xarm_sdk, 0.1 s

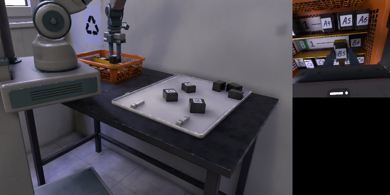R 425 245 103, 0 0 -100, 34 -94 0, 36. Base. Camera -158 -853 379, 54 75 -38, 82 -58 3
arm.set_servo_cartesian([424.9, 245.0, 102.6, -179.9, -0.1, 20.1])
arm.set_gripper_position(281)
base.move(0.0, 0.0, 0.0)

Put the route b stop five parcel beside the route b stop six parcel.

arm.set_servo_cartesian([424.4, 246.7, 77.5, -179.9, -0.1, 20.0])
arm.set_gripper_position(251)
base.move(0.1, 0.0, 0.0)
